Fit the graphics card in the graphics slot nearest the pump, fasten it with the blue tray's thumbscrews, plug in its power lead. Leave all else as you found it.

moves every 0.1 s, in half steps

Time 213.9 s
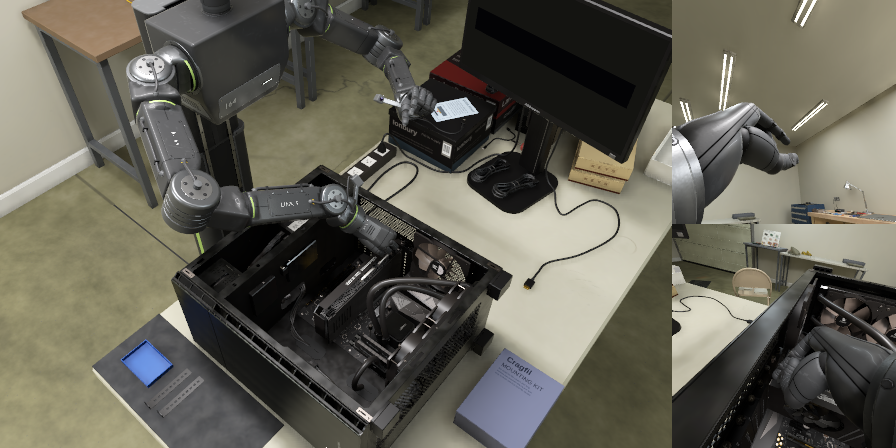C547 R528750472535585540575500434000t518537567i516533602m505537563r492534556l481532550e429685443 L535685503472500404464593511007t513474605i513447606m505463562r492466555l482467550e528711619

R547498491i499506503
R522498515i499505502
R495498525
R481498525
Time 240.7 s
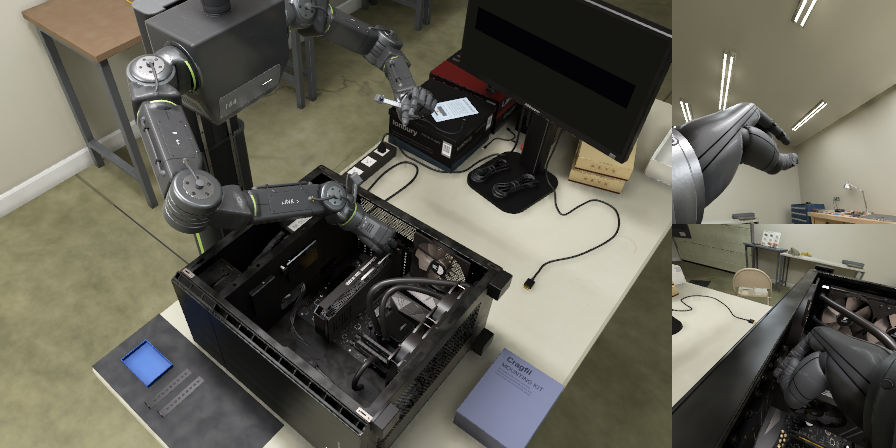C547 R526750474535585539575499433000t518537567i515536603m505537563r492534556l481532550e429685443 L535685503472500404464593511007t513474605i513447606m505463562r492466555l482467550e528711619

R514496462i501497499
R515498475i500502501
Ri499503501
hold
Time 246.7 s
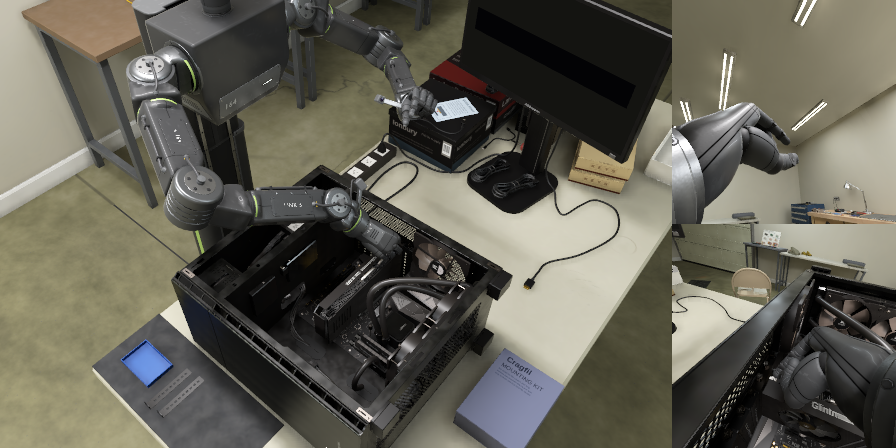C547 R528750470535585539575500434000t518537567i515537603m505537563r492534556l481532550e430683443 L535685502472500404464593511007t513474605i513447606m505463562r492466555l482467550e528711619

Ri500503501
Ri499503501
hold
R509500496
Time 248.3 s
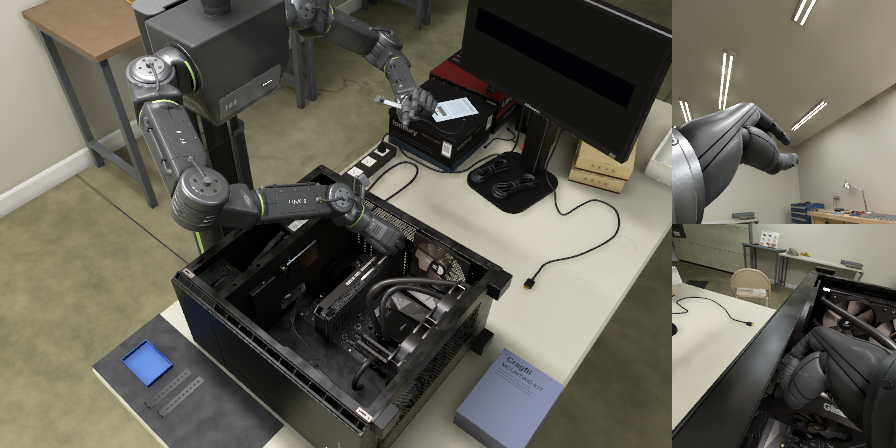C547 R530750473536585538574499433000t518537567i512553607m505537563r492534556l481532550e433684444 L535685501471500404464593511007t513474605i513447606m505463562r492466555l482467550e528711618

R471500535i503483495
R471502521i503479494
R475502493i504471492
R485502473i506465491
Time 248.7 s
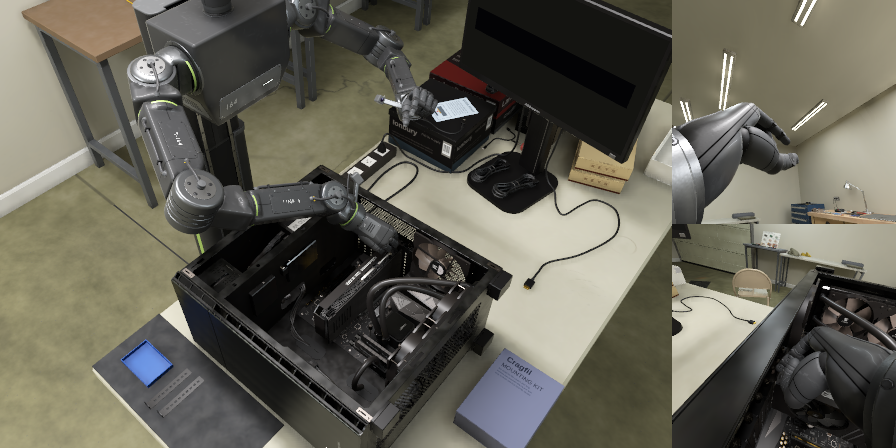C547 R526750474536585539574499433000t518537567i516540604m505537563r492534556l481532550e430685443 L535685502472500404464593511007t513474605i513447606m505463562r492466555l482467550e528711619

R503498464
R517496467i499500500
R516498481i499504502
Ri499504502
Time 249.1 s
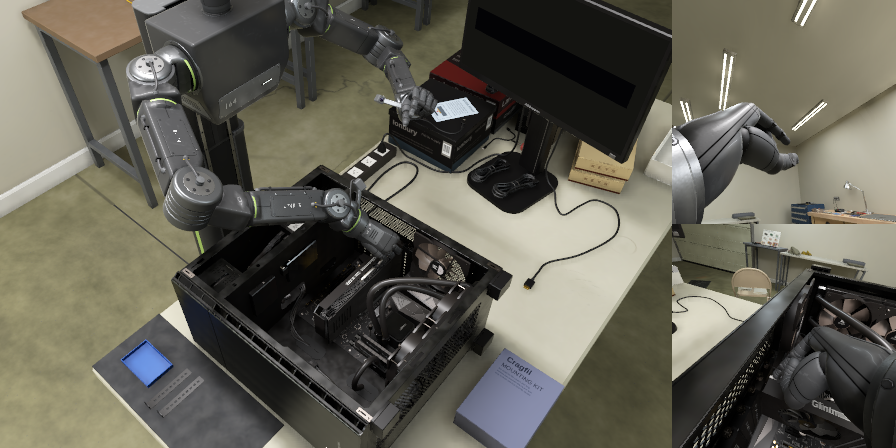C547 R528750470535585540575500434000t518537568i515536603m505537563r492534556l481532550e430684443 L535685502472500404464593511007t513474605i513447606m505463562r492466555l482467550e528711619

Ri499503501
Ri500502501
hold
R498500502
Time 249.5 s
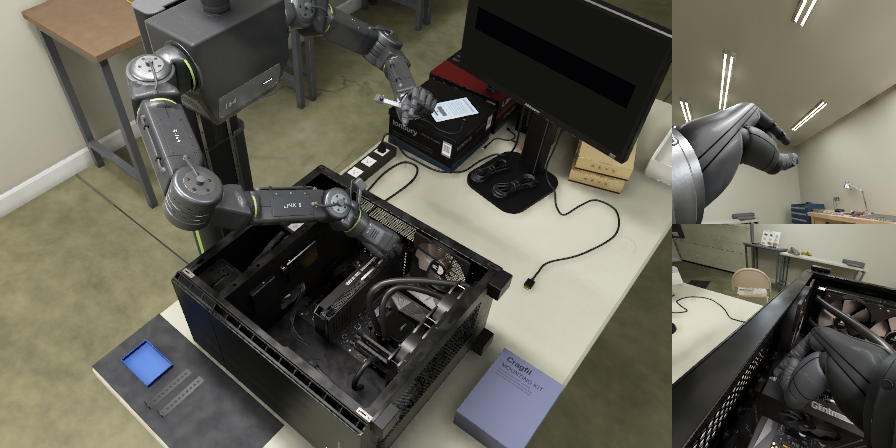C547 R528750470535585540575500434000t518537568i515538604m505537563r492534556l481532550e430684443 L535685502472500404464593511007t513474605i513447606m505463562r492466555l482467550e528711619

R502502511i499502501
R504502519e515502507
R509502528e522504511
R511500529
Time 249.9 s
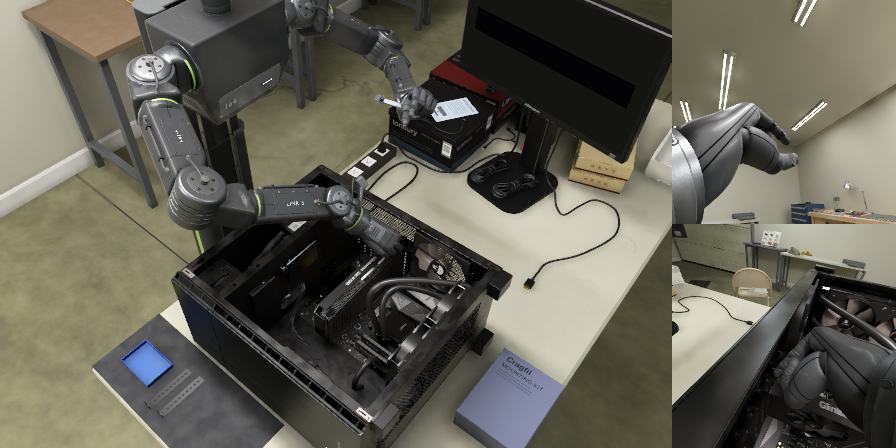C547 R529750472535585540575500434000t518537567i515539604m505537563r492534556l481532550e432684444 L535685502472500404464593511007t513474605i513447606m505463562r492466555l482467550e528711618

R508500522
R503498515
R494498511
R488498510
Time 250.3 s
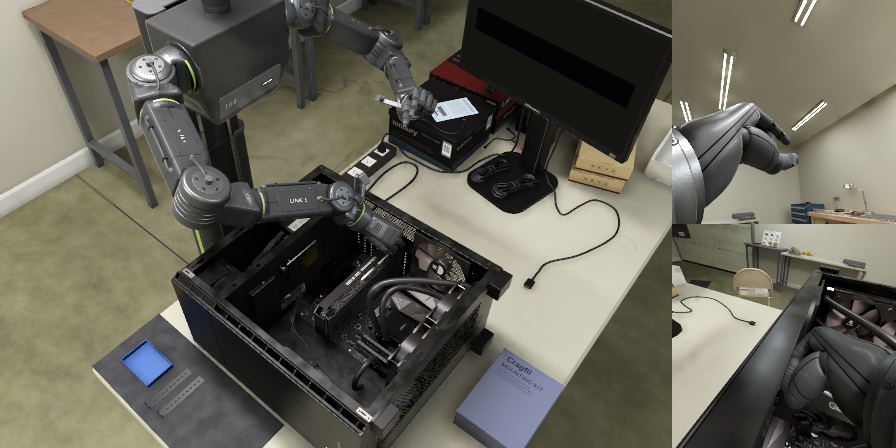C547 R530750475535585539575500433000t518537567i514542605m505537563r492534556l481532550e433684445 L535685502472500404464593511007t513474605i513447606m505463562r492466555l482467550e528711618

R485498511
R484500511
R483500513
R483502515
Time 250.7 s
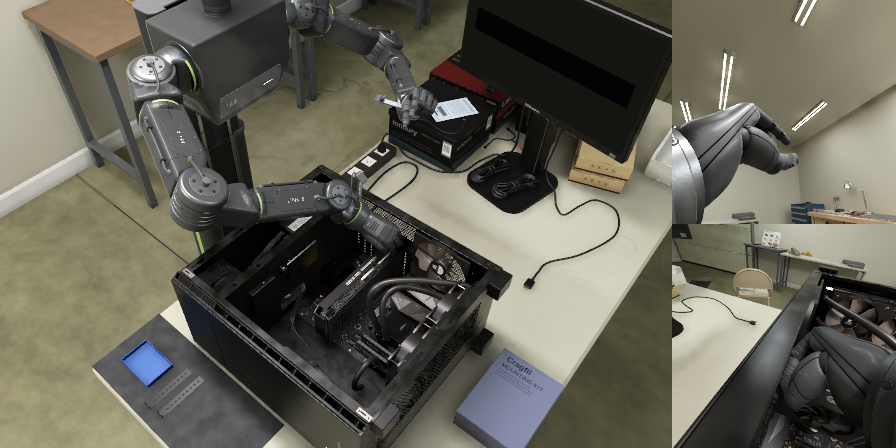C547 R529750476536585539574500433000t518537567i513548607m505537563r492534556l481532550e432685444 L535685502472500404464593511007t513474605i513447606m505463562r492466555l482467550e528711619

R481502515i501493498
R479502512i502491498
R476502497i502488497
R479502484i502485496
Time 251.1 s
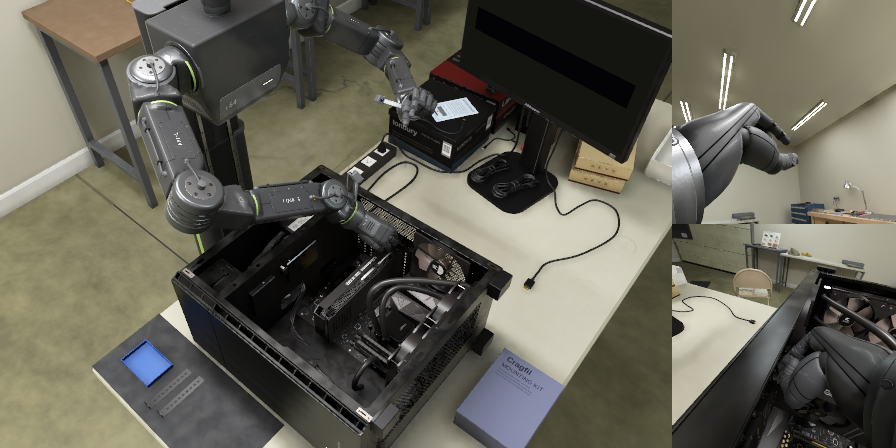C547 R526750476536585539575499433000t518537567i514553608m505537563r492534556l481532550e430686443 L535685502472500404464593511007t513474605i513447606m505463562r492466555l482467550e528711619

R498502477i502483495
R517500475i502481494e518484504
R523500486i502482494
R520498504i502486495
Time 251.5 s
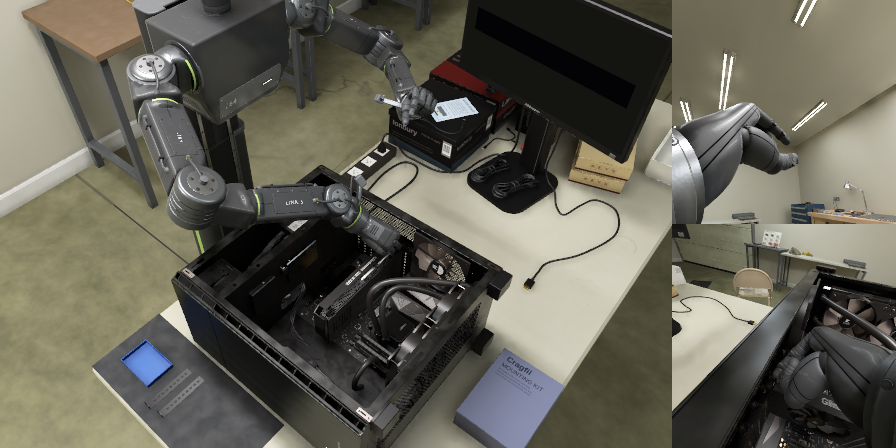C547 R529750473535585540575500434000t518537567i516535602m505537563r492534556l481532550e431684444 L535685502472500404464593511007t513474605i513447606m505463562r492466555l482467550e528711619

R514500513i501492496
R507498518i500496498
R500498518
R492498519i500499500
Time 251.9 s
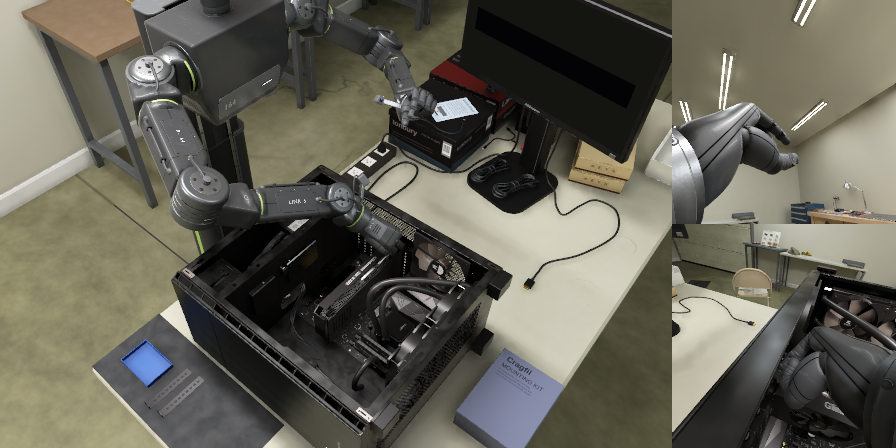C547 R530750474536585539574500433000t518537567i515535603m505537563r492534556l481532550e433684444 L535685502471500404464593511007t513474605i513447606m505463562r492466555l482467550e528711618

R488502520i500499500
R486504520i500499499
R486506520
R486506520i500497499
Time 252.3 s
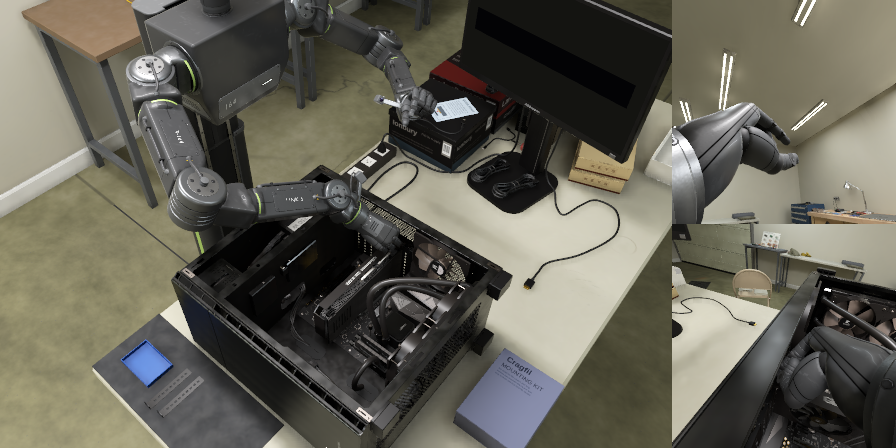C547 R528749475536585539574499433000t518537567i514541605m505537563r492534556l481532550e432684444 L535685502472500404464593511007t513474605i513447606m505463562r492466555l482467550e528711618

R484506521i500497499
R482508519
R479510502
R481510482
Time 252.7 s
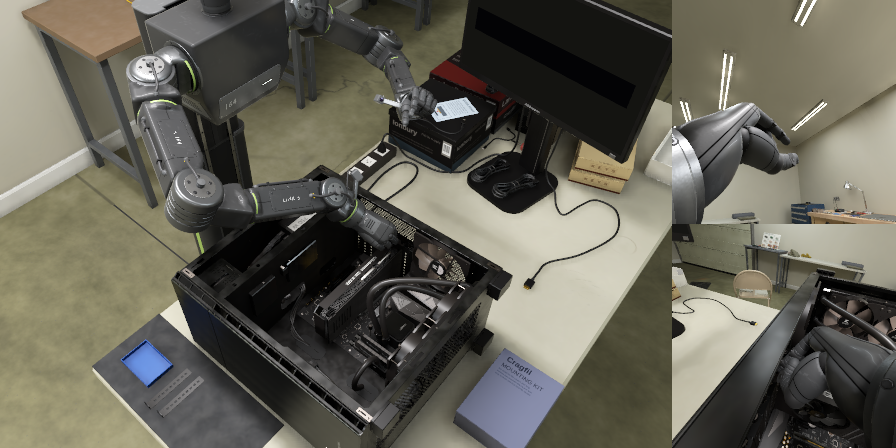C547 R527749476536585539574499433000t518537567i513547606m505537563r492534556l481532550e430685443 L535685502472500404464593511007t513474605i513447606m505463562r492466555l482467550e528711619

R495508466i501490497
R515498458i501492497e510482500
R519494465i500499500
Ri500501500
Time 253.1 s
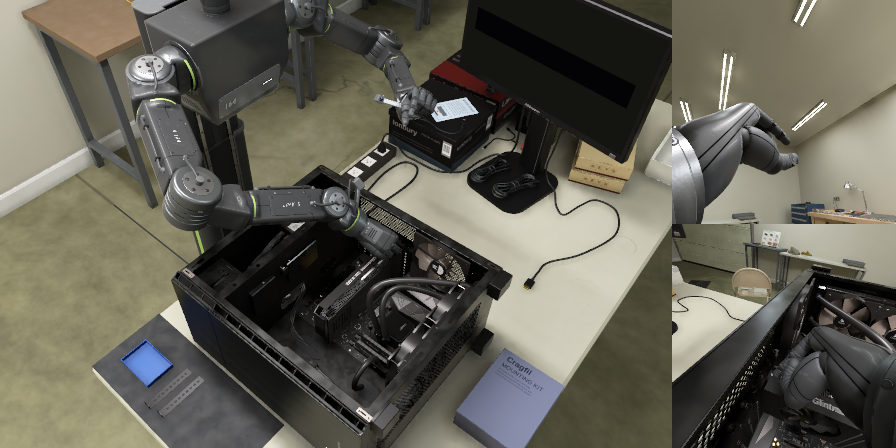C547 R528750470535585540575500434000t518537568i515537603m505537563r492534556l481532550e430683443 L535685502472500404464593511007t513474605i513447606m505463562r492466555l482467550e528711619

hold
hold
Ri500501501
R498500500i500501500
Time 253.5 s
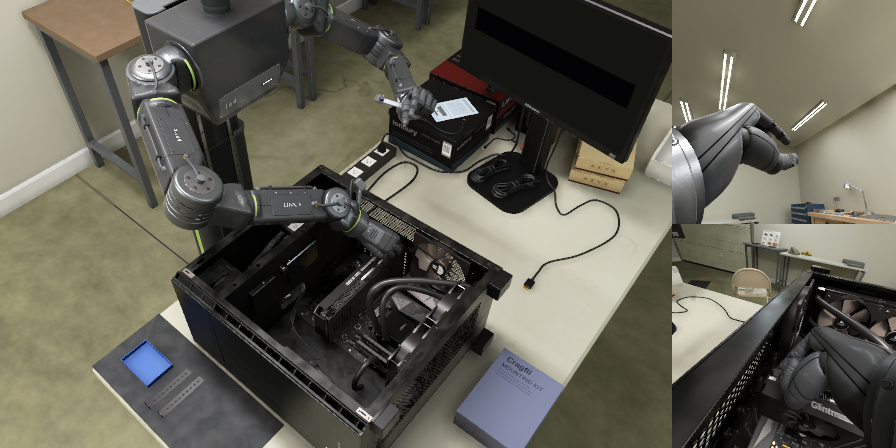C547 R528750470535585540575500434000t518537568i515537604m505537563r492534556l481532550e430683443 L535685502472500404464593511007t513474605i513447606m505463562r492466555l482467550e528711619

R498500500i500501501
R501502504i499503501
R503504515
R507504524
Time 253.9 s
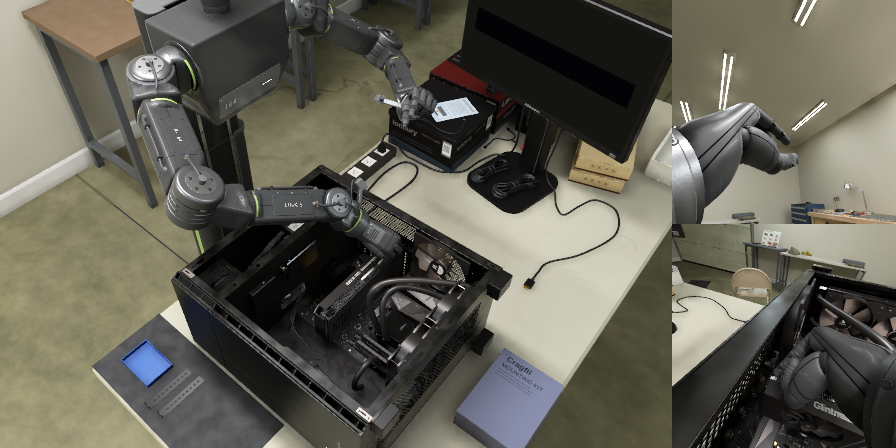C547 R529750471535585540575500434000t518537567i515539604m505537563r492534556l481532550e431683443 L535685502472500404464593511007t513474605i513447606m505463562r492466555l482467550e528711618

R513502529
R511500527
R506500520
R499500514
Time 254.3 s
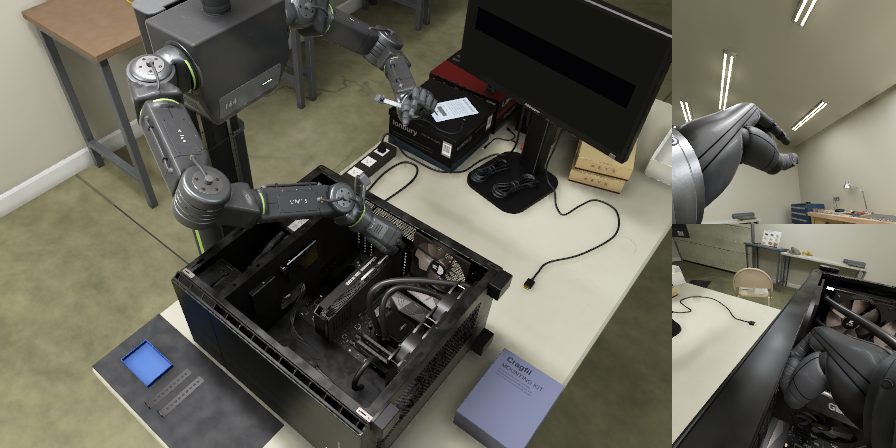C547 R531751474535585539575500433000t518537567i514540605m505537563r492534556l481532550e433685445 L535685502472500404464593511007t513474605i513447606m505463562r492466555l482467550e528711618

R492500511i500501500
R485498511i500501500
R484500511i500499500
R483500513
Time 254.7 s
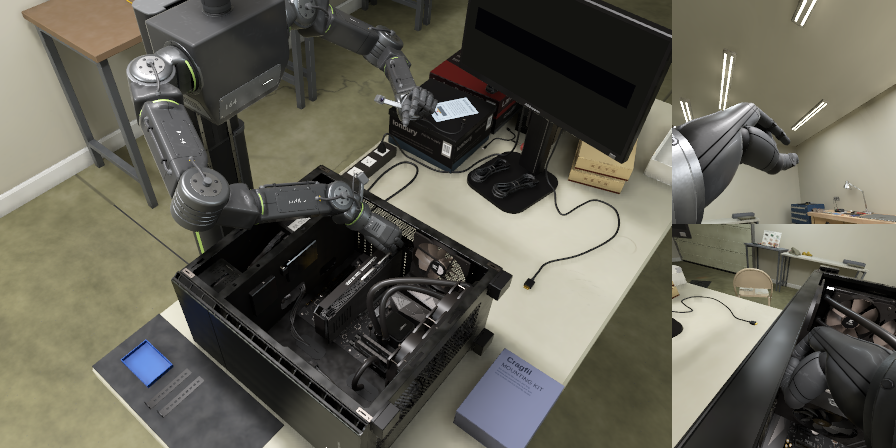C547 R530750475536585539575500433000t518537567i514545606m505537563r492534556l481532550e432685445 L535685502472500404464593511007t513474605i513447606m505463562r492466555l482467550e528711618

R483500513
R481502513i501493498
R481502513i501490497
R477502504i502487496e493498496
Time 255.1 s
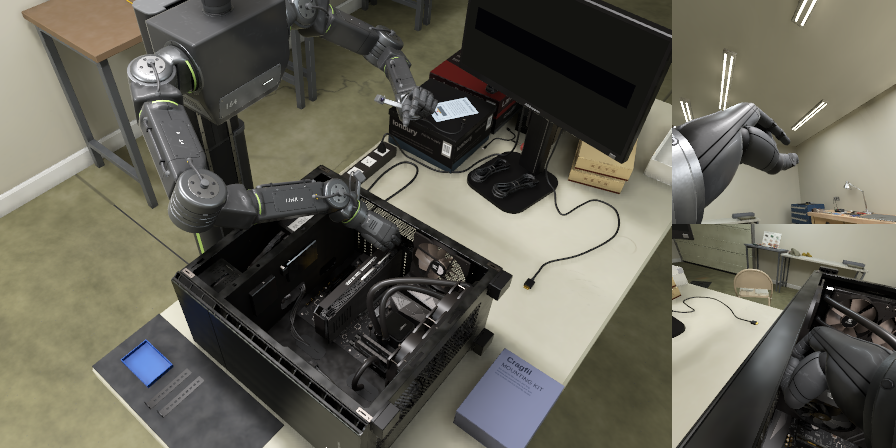C547 R528750477536585539575499433000t518537567i513553608m505537563r492534556l481532550e431686444 L536685502472500404464593511007t513474605i513447606m505463562r492466555l482467550e528711619

R475504485i502484495e484490491
R483504472i503480495
R507504473i503480494
R520504480i502480493
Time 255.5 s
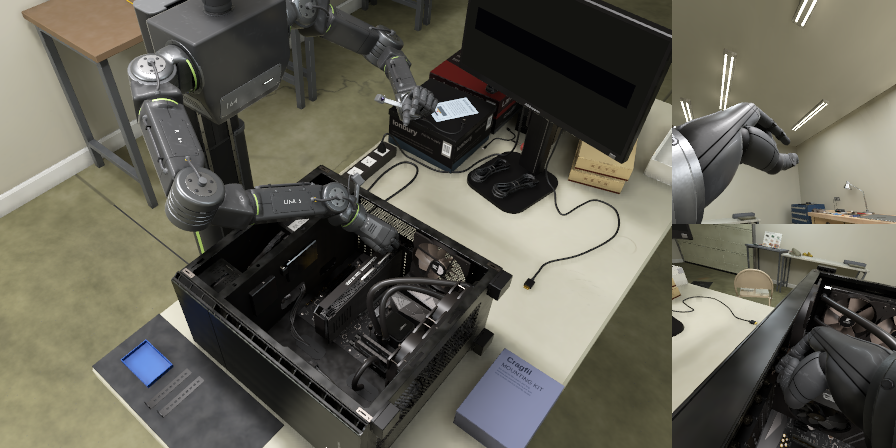C547 R528750474536585540575500434000t518537567i515544606m505537563r492534556l481532550e430685443 L536685503472500404464593511007t513474605i513447606m505463562r492466555l482467550e528711619

R521502496
R513500507i502489495
R507498514i502491496
R501496515
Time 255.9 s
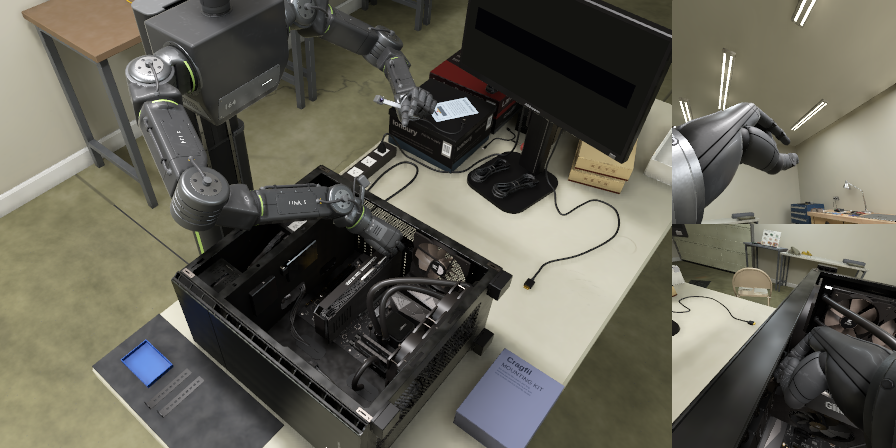C547 R530751473535585539574500433000t518537567i515536603m505537563r492534556l481532550e433685445 L535685502471500404464593511007t513474605i513447606m505463562r492466555l482467550e528711618

R494498517i501493497
R490498518i501495498
R488498520i501495498
R487498522
